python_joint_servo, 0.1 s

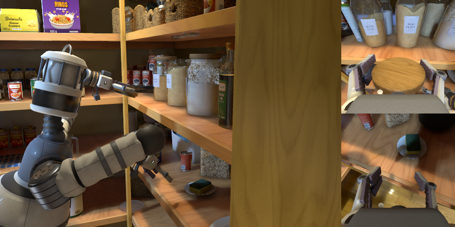R joints 132 11 74 113 -117 -65 91, 447 67 891, 62 25 -75, 37 -93 0, 82. L joints 146 66 121 126 79 101 -123, 376 285 1226, 94 6 -34, 7 -100 0, 104. Torso joints 401. Camera 38 -1094 1386, 36 92 -19, 93 -36 -1
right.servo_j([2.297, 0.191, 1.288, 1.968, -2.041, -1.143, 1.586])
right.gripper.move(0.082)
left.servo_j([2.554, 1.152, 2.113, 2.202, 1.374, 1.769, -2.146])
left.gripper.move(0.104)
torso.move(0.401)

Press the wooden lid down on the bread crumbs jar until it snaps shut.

right.servo_j([2.297, 0.191, 1.288, 1.968, -2.041, -1.142, 1.586])
left.servo_j([2.629, 1.034, 2.103, 2.086, 1.287, 1.763, -2.173])
left.gripper.move(0.095)
